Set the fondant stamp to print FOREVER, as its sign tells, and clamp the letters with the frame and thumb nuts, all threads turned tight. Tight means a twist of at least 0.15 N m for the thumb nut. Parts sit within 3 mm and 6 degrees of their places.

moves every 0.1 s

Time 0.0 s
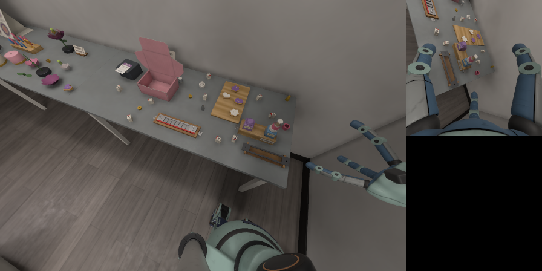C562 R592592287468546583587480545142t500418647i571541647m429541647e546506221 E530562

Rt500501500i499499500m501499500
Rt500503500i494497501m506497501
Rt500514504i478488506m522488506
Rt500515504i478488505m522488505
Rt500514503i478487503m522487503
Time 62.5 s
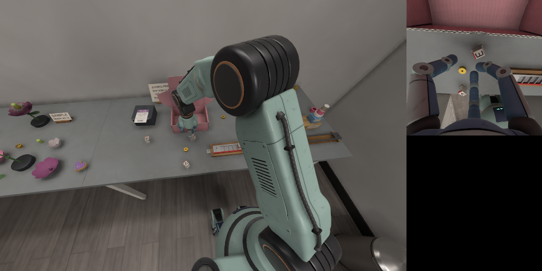C557 R479657355501600499594499466029t500457647i510506646m490506646e518537302 E494557

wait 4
R500500500
hold
hold
Rt500504501i503502500
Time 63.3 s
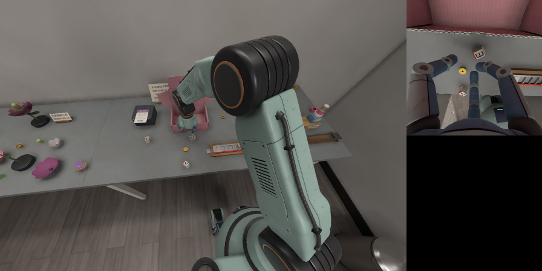C557 R479657355500600500594500466029t500457647i510506646m490506646e518537302 E494557

Rt500503502
Rt500503502
Rt500503502i503501500
Ri503501500
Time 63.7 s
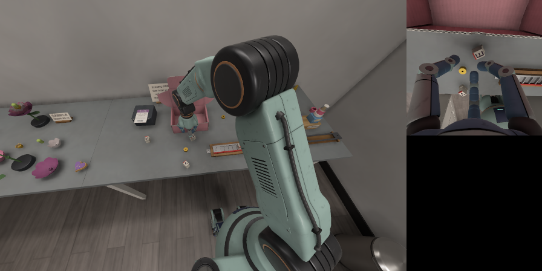C557 R479657355500600500594500466028t500461650i514508646m490506646e518537302 E494557

Rt500504501i503501500
Rt500506500i502502499
Rt500506500i502502500
Rt500506500i502502500
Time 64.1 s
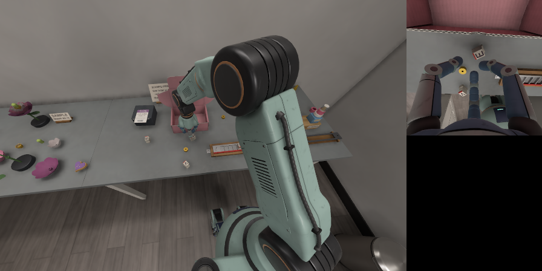C557 R479657355500600500594500466026t500467650i516510646m490506646e518537302 E494557

Rt500506500i503502500
Rt500507499i503502500
Rt500507499i503502500
Rt500507499i504502501
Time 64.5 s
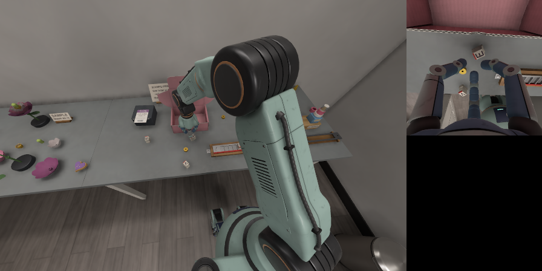C557 R479657355500600500594500466023t500476649i520512646m490506646e518537302 E494557

Rt500506499i504502501
Rt500507499i504502501
Rt500507498i504502500
Rt500507498i504502500
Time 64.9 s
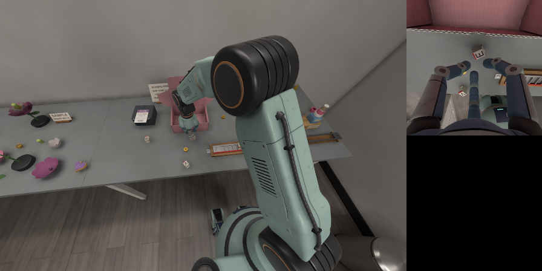C557 R479657355500600500594500466021t500485647i524514646m490506646e518537302 E494557

Ri504502500
Ri504502500
Ri504502500
Ri504502500
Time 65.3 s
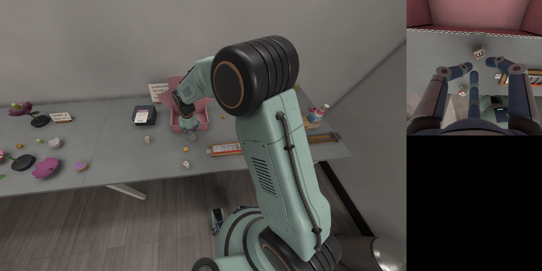C557 R479657355500600500594500466022t500488647i529517647m490506646e518537302 E494557

Ri504503500
Ri504503500
Ri504503500
Ri505502500
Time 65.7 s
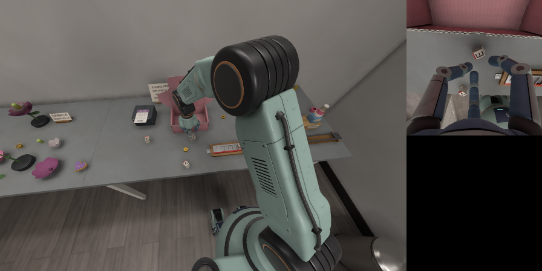C557 R479657355500600500594500466026t500488647i534520647m490506646e518537302 E494557

Ri504502500
hold
hold
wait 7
R498512501500503500500
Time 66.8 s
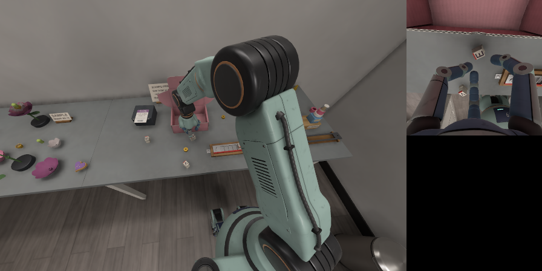C557 R479657355500600500594500465028t500488647i537521647m490506646e518537302 E494557

R497523501501506500500
R497526500
R499522500500502500500
R501518501
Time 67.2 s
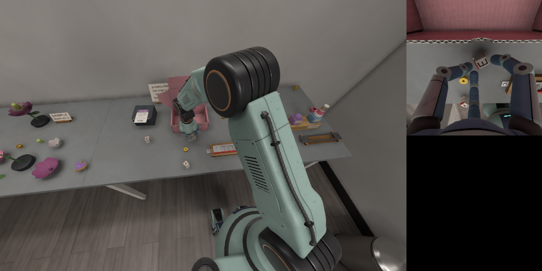C557 R478668355500600500592500460028t500488647i537521647m490506646e515542306 E494557

R502515501
R501508501
hold
hold
Rt500504500i496498500m503499500
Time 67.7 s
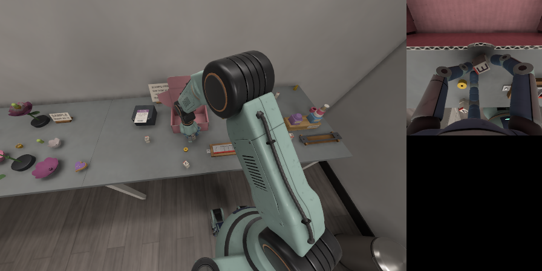C557 R479671356500600500592500460028t500488647i537521647m490506646e514545307 E494557

Ri497499501
Rt500505499i497499501m503499500
Ri497498501m503498499
Ri496498500
